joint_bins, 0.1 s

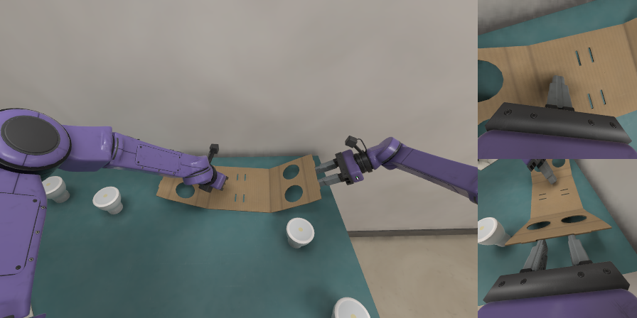R joints 98 54 54 73 146 73 -124, 568 -253 86, 4 81 -58, 100 -5 0, 42. L joints 113 16 35 95 71 25 56, 590 74 20, 45 -24 -86, -47 -88 0, 0. Torso joints 785. Base. Camera 127 0 641, 68 1 -73, 2 -100 0

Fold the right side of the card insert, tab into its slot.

116 126 143 129 127 123 132 113 128 128 128 128 128 128 128 0 128 128 128 128
